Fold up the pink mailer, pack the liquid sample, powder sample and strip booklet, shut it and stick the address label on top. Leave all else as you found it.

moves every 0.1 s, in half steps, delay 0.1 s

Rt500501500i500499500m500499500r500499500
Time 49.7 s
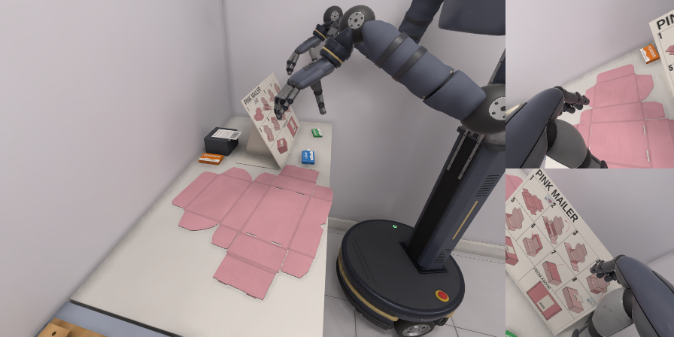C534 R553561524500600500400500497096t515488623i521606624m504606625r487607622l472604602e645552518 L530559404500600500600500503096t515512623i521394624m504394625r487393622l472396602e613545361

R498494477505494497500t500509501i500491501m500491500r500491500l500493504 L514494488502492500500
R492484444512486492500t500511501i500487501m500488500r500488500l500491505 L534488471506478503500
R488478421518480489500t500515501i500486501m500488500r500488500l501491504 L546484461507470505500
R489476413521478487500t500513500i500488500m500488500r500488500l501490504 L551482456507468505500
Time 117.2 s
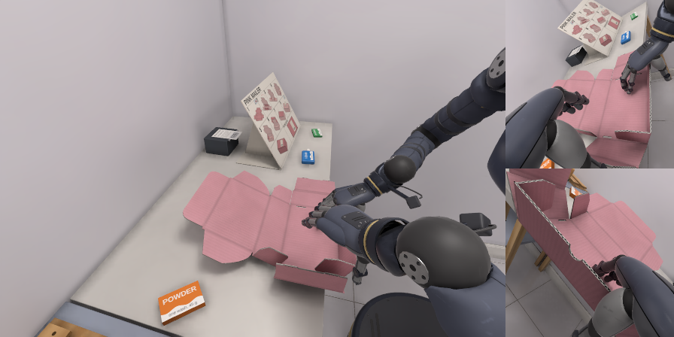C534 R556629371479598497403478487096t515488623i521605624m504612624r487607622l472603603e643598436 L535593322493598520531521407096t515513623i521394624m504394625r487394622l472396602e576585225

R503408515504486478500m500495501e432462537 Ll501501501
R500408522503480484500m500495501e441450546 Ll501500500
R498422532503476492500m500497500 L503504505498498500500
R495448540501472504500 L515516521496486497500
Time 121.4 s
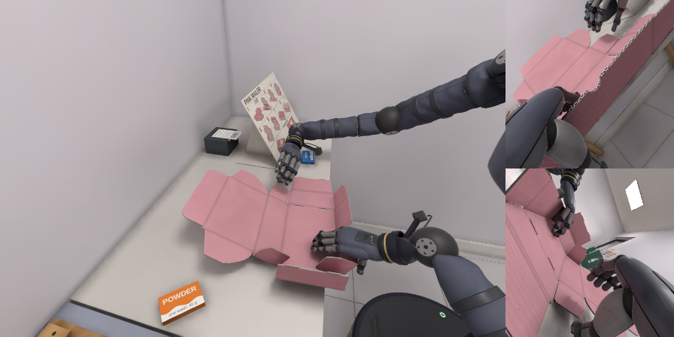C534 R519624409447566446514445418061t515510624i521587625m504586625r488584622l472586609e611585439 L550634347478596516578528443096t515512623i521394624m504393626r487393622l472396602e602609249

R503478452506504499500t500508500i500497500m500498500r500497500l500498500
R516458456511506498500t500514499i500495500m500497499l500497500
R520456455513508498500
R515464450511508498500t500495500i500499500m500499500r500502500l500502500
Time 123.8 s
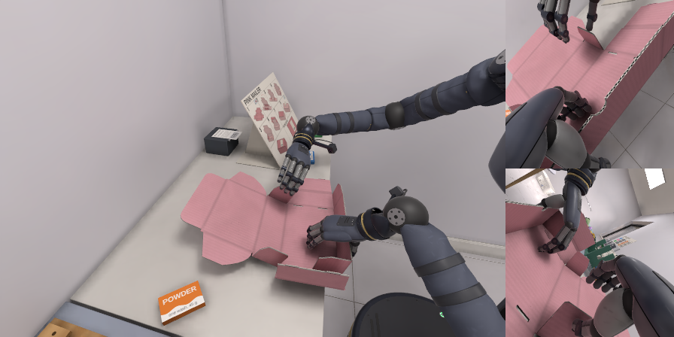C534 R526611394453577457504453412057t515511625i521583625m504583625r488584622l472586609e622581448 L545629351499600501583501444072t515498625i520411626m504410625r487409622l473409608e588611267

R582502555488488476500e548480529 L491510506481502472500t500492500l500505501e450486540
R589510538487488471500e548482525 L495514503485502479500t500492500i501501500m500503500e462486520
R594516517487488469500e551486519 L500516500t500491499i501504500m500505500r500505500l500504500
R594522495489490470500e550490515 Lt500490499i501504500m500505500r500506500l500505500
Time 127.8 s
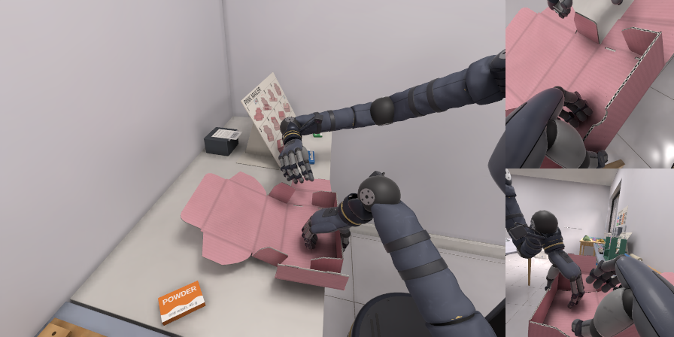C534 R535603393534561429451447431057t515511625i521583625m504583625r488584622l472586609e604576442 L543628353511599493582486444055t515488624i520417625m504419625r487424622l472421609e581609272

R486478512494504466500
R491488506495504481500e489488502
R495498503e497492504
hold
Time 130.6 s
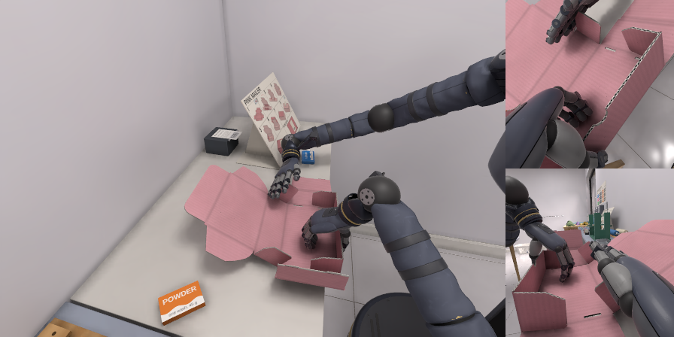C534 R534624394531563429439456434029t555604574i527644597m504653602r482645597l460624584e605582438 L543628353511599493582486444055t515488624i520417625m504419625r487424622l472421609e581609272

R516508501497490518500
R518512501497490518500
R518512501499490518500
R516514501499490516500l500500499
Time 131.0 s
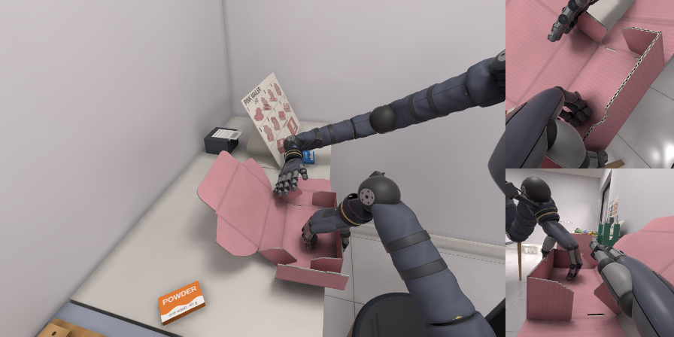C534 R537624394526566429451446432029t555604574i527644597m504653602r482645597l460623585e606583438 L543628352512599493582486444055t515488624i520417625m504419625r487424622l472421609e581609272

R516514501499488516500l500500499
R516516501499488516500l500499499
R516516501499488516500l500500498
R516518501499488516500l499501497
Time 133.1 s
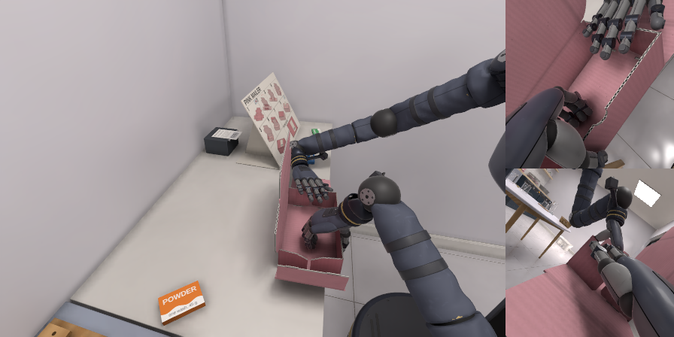C534 R543636397501578438511438422030t555604574i527645595m504653602r482645597l459629577e606585436 L543628352511599493582486444055t515488624i520417625m504419625r487424622l472421609e581609272

Ri500498502l500499500 L519484487511506518500t500503500i501499501m500496501r500493500l500493500
Rl500499500 L517452485515514521500t500505500i501497500m500495500r500490500l500492500
Ri500498502l500499500 L509424481513524517500l501495500
Ri500498502l500499500 L498414477505530505500i500498500
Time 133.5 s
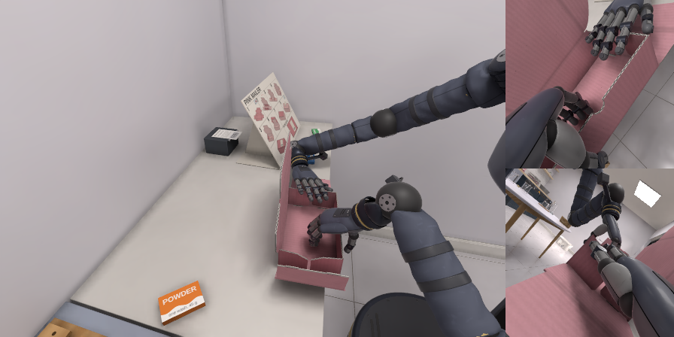C534 R543636397501578438511438422029t555604574i527643596m504653602r482645597l459628578e607585436 L546621350498600501578502438062t515491624i521415625m504415625r487415622l472413609e583608263

Ri500498502l500499500 L491414470498534498500l500499500
Ri500498503l500499500 L485428459502534498500l500498500
Rl499499500 L481444446511534504500
Rl499499500 L480456440517532507500l500499500
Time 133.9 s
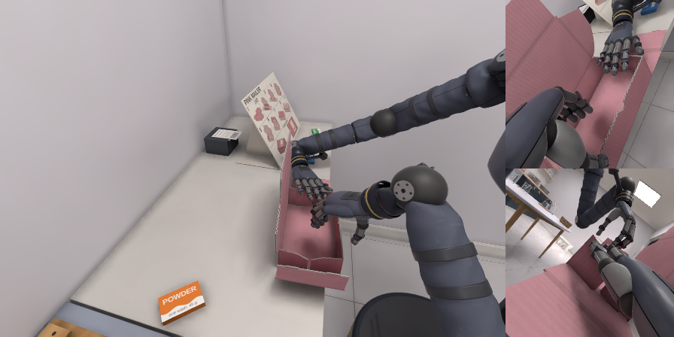C534 R542636397501578438511438422029t555604574i527643597m504653602r482645597l460628578e607585436 L544604343497600505561506421064t515493624i521413626m504413625r487413622l473411609e574602253

Ri500499501l499499499 L480462440519530509500
Rl500499499 L478466441519530509500
Rl500499499 L478468441519530509500
Rl500499499 L476474441519530509500
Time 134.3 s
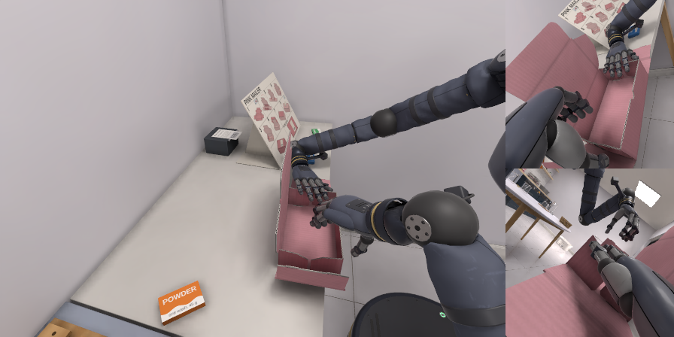C534 R543636397501578438511438422029t555604574i527643597m504653602r482645597l459628579e606585436 L540596330492598520540521411064t515493624i521413626m504413625r487413622l473411609e578592232

Rl499499499 L472486442519530507500
Rl499500499 L467500443521528508500e540468444
Rl499500499 L465510445523526510500e541484465
L463520447523526510500e536500482
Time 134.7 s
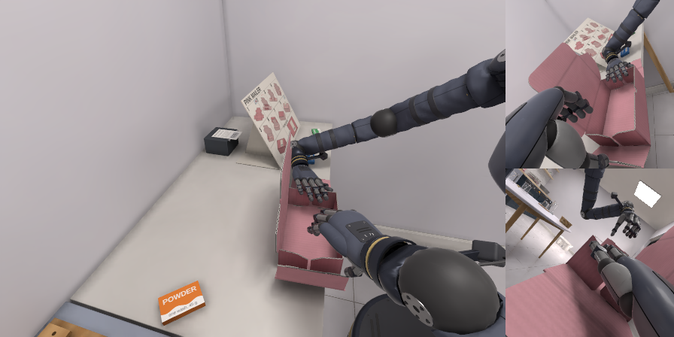C534 R543636397501578438511438422029t555604574i527643597m504653602r482645597l459628579e607585436 L534593318491593536518537409064t515493624i521413626m504413625r487413622l473411609e586585219

Rl499500499 L461526446523528510500e524514502
L459530448523528510500
Rl500500498 L460534450523526510500
Rl500500499 L463542457525526510500
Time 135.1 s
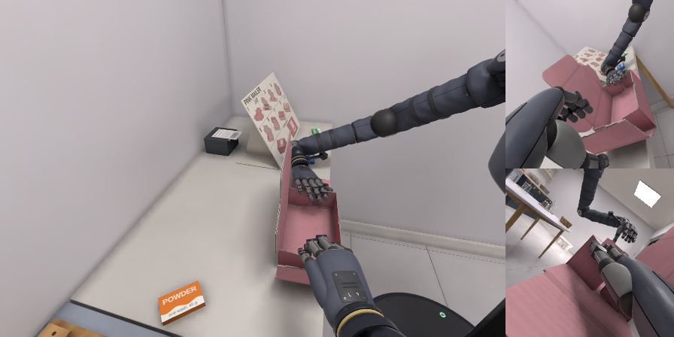C534 R543636397501578438511438422029t555604574i527643597m504653602r482645597l459628579e607585436 L525598306493584553496553415064t515493624i521413626m504413625r487413622l473411609e589589221

Rl500500499 L470552466525522509500
Rl500500499 L483568491526514503500
Rl499499499 L498578512523506498500
Rl499499499 L503554515
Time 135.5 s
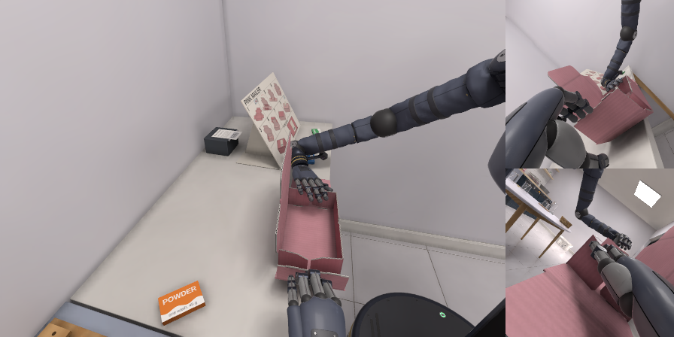C534 R542636397501578438511438422029t555604574i527643597m504653602r482645597l459628578e607585436 L521610302498572570484569429064t515493624i521413626m504413625r487413622l473411609e589597231

Rl499499499 L501518508502500498500
Rl500499499
Rl500499499
Rl500499499 L501498504
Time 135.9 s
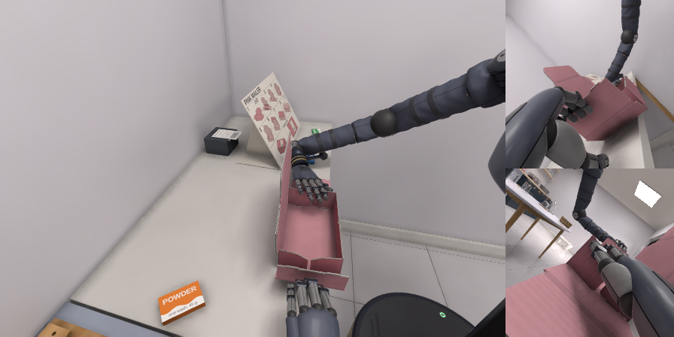C534 R543636397501578438511438422029t555604574i527643597m504653602r482645597l459628578e607585436 L521614303499569572484571431064t515493624i521413626m504413625r487413622l473411609e589598233

Rl499499499 L509488530500498500500
Rl499499499 L518476558
Rl499499499 L521472573
Rl500499499 L519474577498500500500e496508513
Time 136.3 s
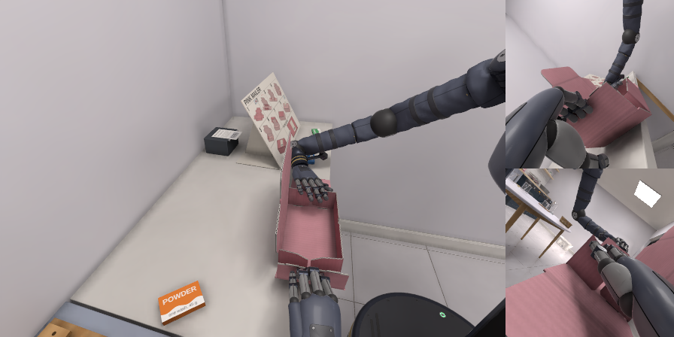C534 R543636397501578438511438422029t555604574i527643597m504653602r482645597l459628578e607585436 L524611312498569572485571431064t515493624i521414626m504413625r487413622l473411609e590600235

Rl500499499 L515480576494500501500
Rl500499499 L515488574489500504500
Rl500499499 L514496570483500505500
Rl500499499 L513504563475500506500
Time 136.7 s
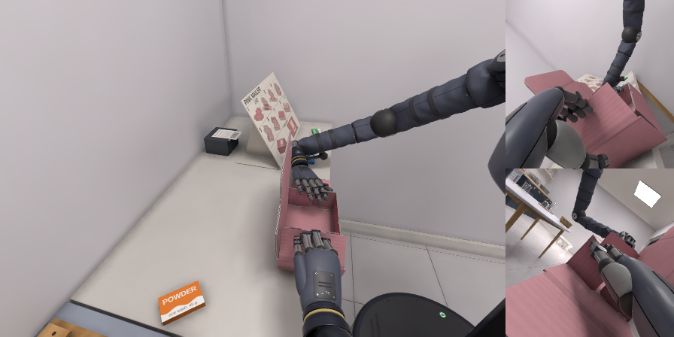C534 R543636397501578438511438422029t555604574i527643597m504653602r482645597l459628578e607585436 L527608328497574567483566427064t515493624i521414626m504413625r487413622l473411609e586600238

Rl500499499 L511512553470500507500
Rl499499499 L509518542466500508500
Rl499499499 L507524532464498508500
Rl499499499 L504526523464498508500
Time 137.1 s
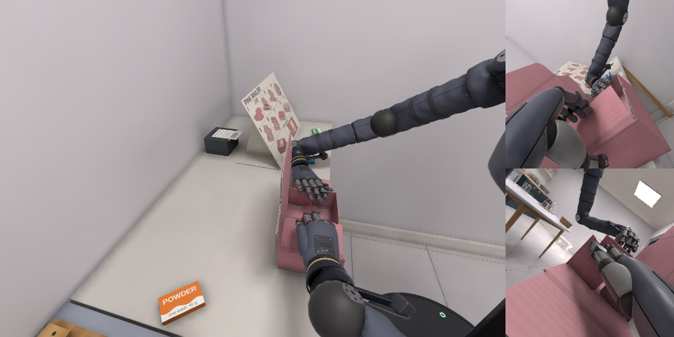C534 R543636397501578438511438422029t555604574i527643597m504653602r482645597l459628578e607585436 L530611338493587548480546413064t515493624i521414626m504413625r487413622l473411609e578598240

L503530517464500508500i500499499
L502530513466500508500
Rl500499499 L501518506479500504500
Ri501499502l500499499 Li501500500
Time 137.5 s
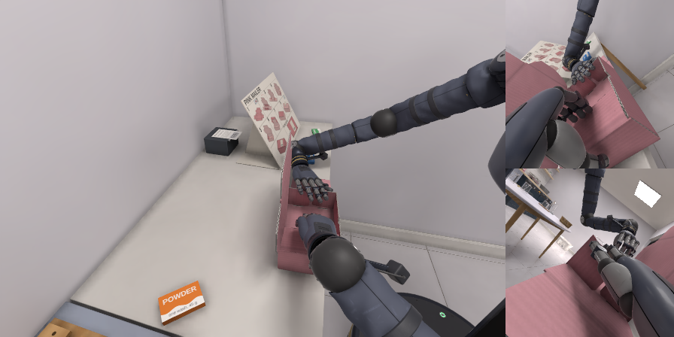C534 R543636397501578438511438422029t555604574i527643597m504653602r482645597l459628578e607585436 L530617340488596525479522405065t515493624i521413625m504413625r487413622l473411609e571596244

Rl500499499 L498504500
Rl499499499 Li501500501
Ri500497504l499500499 Li501501501
Ri500496505l499500498 Lt500496500i500506501m500504500r500504500l500503500
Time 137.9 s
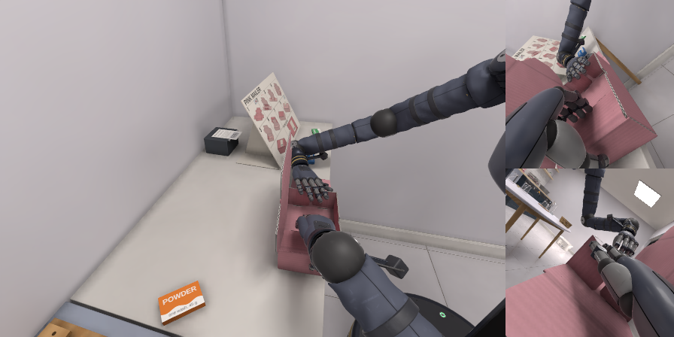C534 R543635397501578438511438422030t555604574i527646595m504653602r482645597l459627579e607585436 L530617340488596524479521405065t515493624i521412625m504413625r487413622l473411609e571596244

Rl500500498 L502508502t500495500m500505500
Rl500500498 L504514503t500495500i500505500m500505500r500505500l500503500
Rl500500498 L502516502496500501500t500496500i500504500m500505500r500505500l500504500
Ri500496505l500500498 L500514502491500503500t500499500i500499500m500500501l500505500
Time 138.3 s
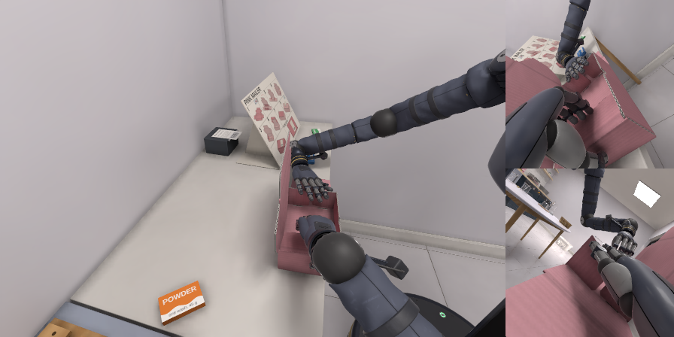C534 R543635397501578437511438423030t555604574i527645595m504653602r482645597l459627579e606585436 L531619340487596524479521404057t515489624i521416626m504418625r487418622l473415609e572596244

Rl500500498 L500512500489500502500t500493500i500502500m500501500
Rl500500498 L498514498491500503500
Ri500494507l500500498 L496514497492500501500t501493500i500504500m500503500r500502499l500502500
Rl500500497 L497514495494502501500i500505500m500504500r500503499l500503500
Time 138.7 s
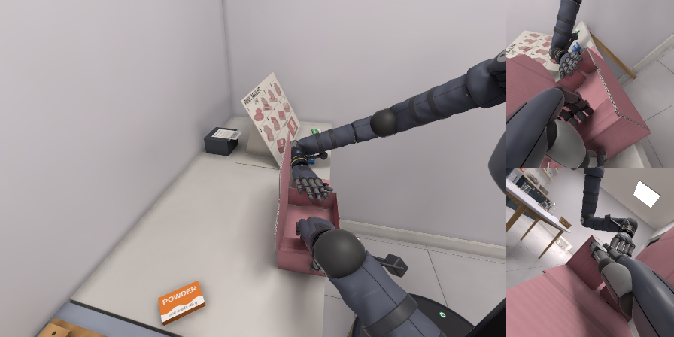C534 R543635397501578437511438423030t555604574i527646594m504653602r482645597l459627579e606585436 L531621339485597518479514403052t515485624i521417625m504419625r488421622l473419609e571596245

L497512495496502501500t501495500i500506500m500504500r500503500l500503500
Ri500496504l500500498 L497512495496500501500t500495499i500506499m500504499r500503500l500503500
Rl500498502 L497510495494498501500t500495499i500506499m500504499r500504500l500503500
Rl501497506 L497510495t500495499m500504499l500503500
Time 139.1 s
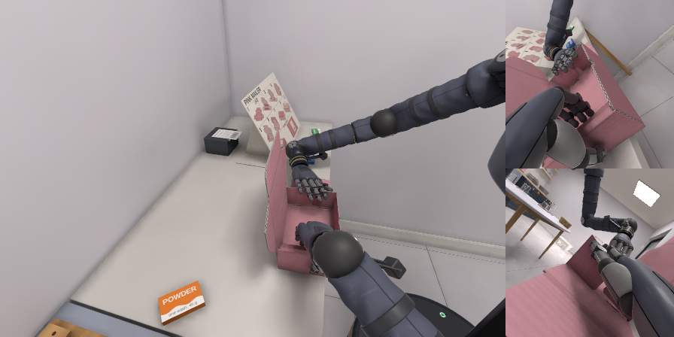C534 R543636397502578438510438422030t555604574i527644596m504653602r482645597l459628576e606585436 L530624338485598514478511403043t515480624i521422625m504423625r488425621l473423609e571596244

Rl501496507 L497508495496500501500i500505500m500504500r500503500l500503500
Rl501498505 L497508493496500501500
Ri499497504 L497506493t500497500i500504500m500503500r500502500l500502500
L497506493t500496500r500502500l500502500
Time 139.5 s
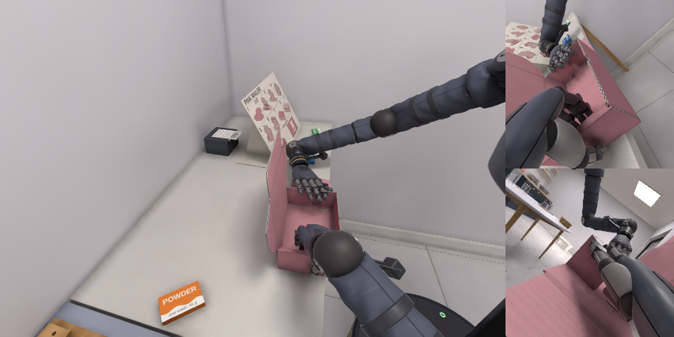C534 R543635397501578438511438422029t555604574i527643598m504653602r482645597l460627580e606585436 L530625337484598511479507403036t515477623i521425625m504426625r488428621l473426609e571596244

Rl500496505 L497506493i500503500m500502500r500502500l500503500
Rl500495506 L497504493t500497500i500504500m500503500r500503500
Ri500497503l500495507 L497502495t500497500m500503500l500502500
Rl500494507 Lt500496500i500505500m500504500r500501500l500502500
